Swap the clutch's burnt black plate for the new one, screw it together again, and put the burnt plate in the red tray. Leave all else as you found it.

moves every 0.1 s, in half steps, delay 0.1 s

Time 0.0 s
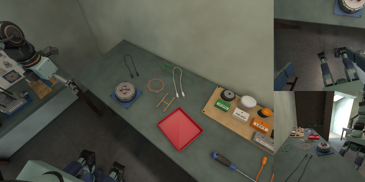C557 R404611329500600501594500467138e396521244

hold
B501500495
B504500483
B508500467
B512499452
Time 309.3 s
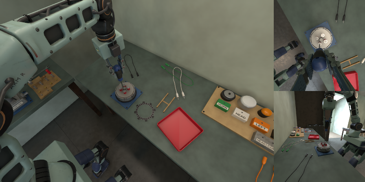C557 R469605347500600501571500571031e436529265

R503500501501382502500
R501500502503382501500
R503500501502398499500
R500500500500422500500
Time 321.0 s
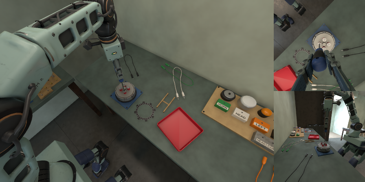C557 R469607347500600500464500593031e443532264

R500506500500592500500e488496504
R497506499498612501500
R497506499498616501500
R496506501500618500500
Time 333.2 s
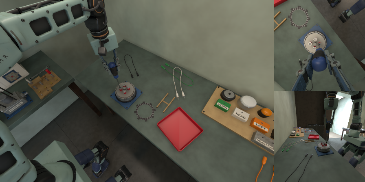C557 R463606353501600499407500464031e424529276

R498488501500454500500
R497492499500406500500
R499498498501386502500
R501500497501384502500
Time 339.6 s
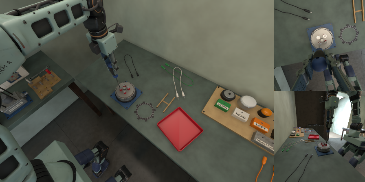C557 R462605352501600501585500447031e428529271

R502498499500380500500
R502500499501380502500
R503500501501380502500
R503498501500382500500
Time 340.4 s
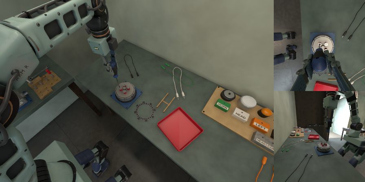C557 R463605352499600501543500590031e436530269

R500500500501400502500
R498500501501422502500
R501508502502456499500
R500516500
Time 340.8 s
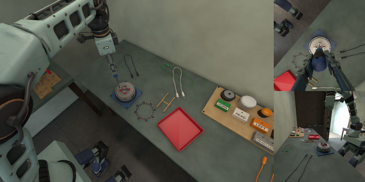C557 R463605353499600500467500594031e441532269

R500512500500498500500
hold
hold
R500506500500548500500
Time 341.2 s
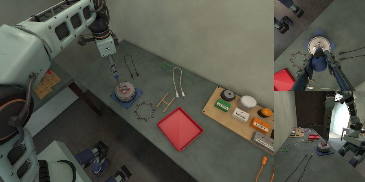C557 R463607353499600500464500593031e441532269

R499506498500596500500
R499508498500616500500
R500508500498616501500
R498508501498618501500
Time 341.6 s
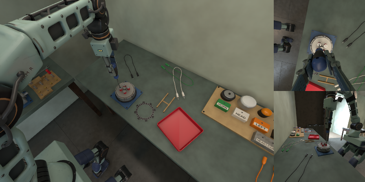C557 R463607352500600501519499598031e437531269

R497508499498616501500
R497508499500618500500
R497508499500616500500
R497508502498616501500
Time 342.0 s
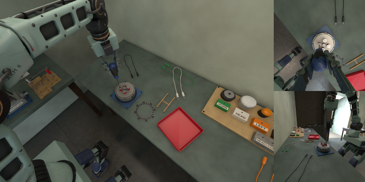C557 R463607352500600502592499539031e433529270

R497508502498618501500
R497508502501616502500
R497508499501616502500
R497508502501618502500
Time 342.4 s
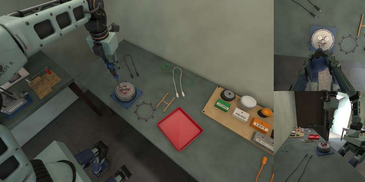C557 R462607352501600501590499456031e429529271

R497508502500618500500
R498508504500618500500
R499508503501616502500
R499508503501618502500
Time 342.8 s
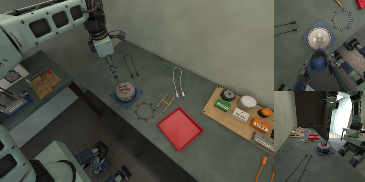C557 R462607353502600500524499403031e426528273

R498508504501618502500
R498508504500616500500
R499508503500618500500e497504507
R499508503500616500500
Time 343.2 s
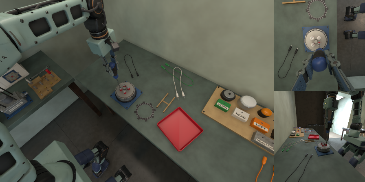C557 R462607353502600499442500419031e424529275

R501506502501608502500
R499500503500570500500
R498492501500520500500
R497490499501456502500
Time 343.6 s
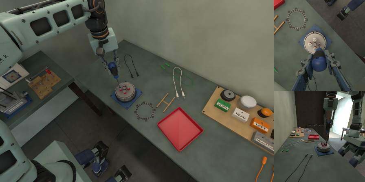C557 R462607353501600498405500467031e423529276

R499492498501406502500
R502498499503386501500
R500500500501382502500
R499500498500380500500
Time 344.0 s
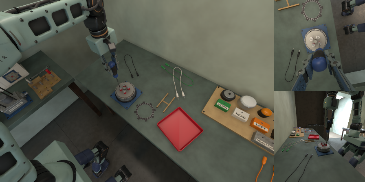C557 R462605353501600500447501415031e424529274

R499500498500380500500
R499498498500380500500
R501498497500380500500
R502500499500384500500
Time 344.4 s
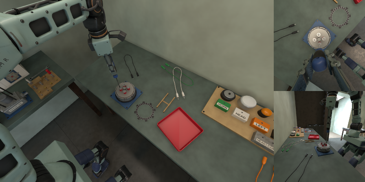C557 R462605353501600500533500406031e426529273

R502500499501380502500
R502500499501378502500
R502498499500382500500
R502498499500382500500
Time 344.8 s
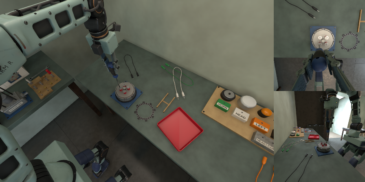C557 R462605352500600501595500468031e429529271

R503500501500382500500
R503500501500382500500
R500498500501380502500e524506493
R500498500501380502500
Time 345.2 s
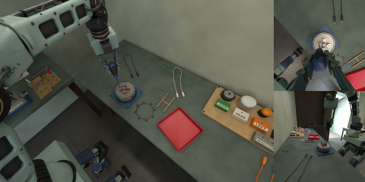C557 R463605353500600501590500543031e432530270

R503500501501382502500
R501500502502380499500
R500500500502386499500
R500500500500402500500
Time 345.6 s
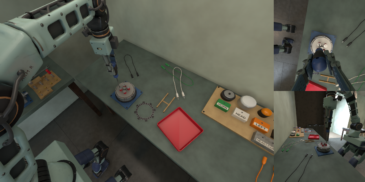C557 R463605353499600500512500599031e437531269

R501502502500420500500
R499508503501454502500
R500516500500486500500
R500512500500498500500
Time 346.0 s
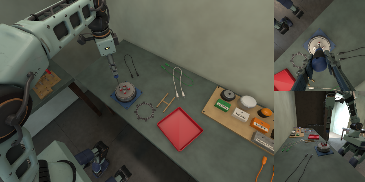C557 R463606353499600500464500593031e440532269

hold
hold
R500506500500548500500
R500508500500596500500
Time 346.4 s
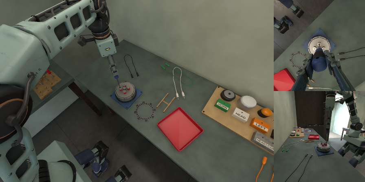C557 R463607353499600500468500595031e440532269

R497508499500614500500
R497508499500616500500
R498508501498618501500
R498508501499616503500
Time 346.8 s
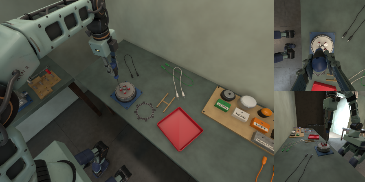C557 R463607352500600501549499587031e436530269

R498508501501618502500
R497508499500618500500
R497508499498616501500
R498508501498616501500
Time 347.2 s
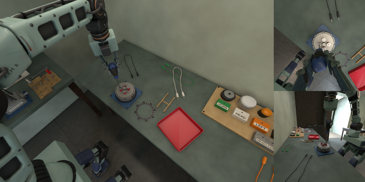C557 R463607352500600502596499529031e431529270

R496508501500616500500
R496508501500616500500
R497508502501618502500
R498508504499620503500
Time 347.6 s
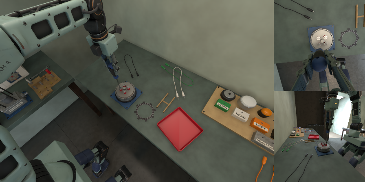C557 R462607352502600501578499437031e428529271

R498508504501616502500
R497508502501618502500e495500503
R497508502501618502500
R499508503501618502500
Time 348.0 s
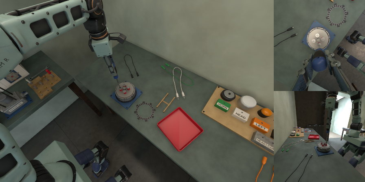C557 R462607353502600500503500400031e426529273

R499508503501618502500
R499508503500618500500
R499508503500618500500
R499508503500610500500
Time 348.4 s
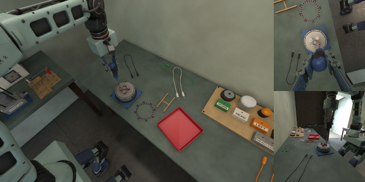C557 R462607353501600499426500433031e424529275

R499500503500570500500
R498492501500518500500
R498490501501456502500
R499492498503408501500
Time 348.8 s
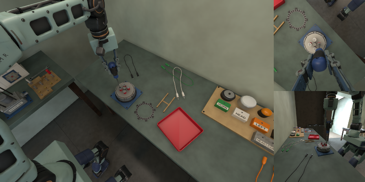C557 R462606353501600498407500462031e422530277

R502498499503384501500
R499500498500382500500
R499500498498380501500
R499500498500380500500
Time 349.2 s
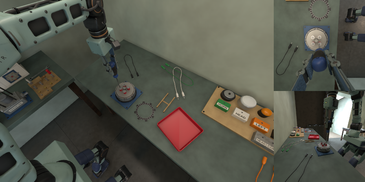C557 R462606353501600500468500405031e424529274

R502500499501384502500
R502498499500382500500
R502498499500380500500
R501500497500382500500
